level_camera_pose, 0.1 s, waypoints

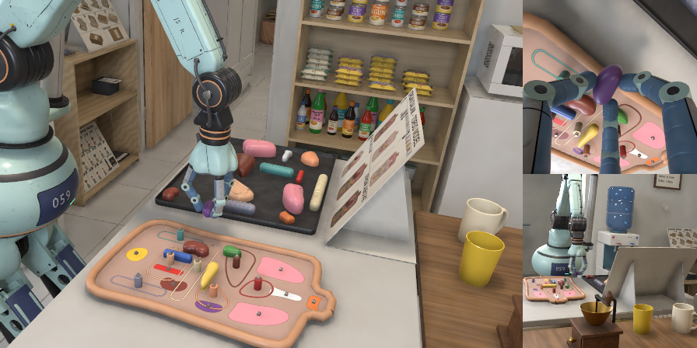R -61 508 891, -1 100 2, 99 1 -14, 26, tips 0 -24 147, 16 10 145, -18 11 146. Base. Camera 582, 4 43 90, 100 -8 0
R485627473499600502599501486026t500500500i500500500m500500500 B500500500

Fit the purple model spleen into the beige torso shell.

R487627451499600501593501538011t500509497i500496499m503493497
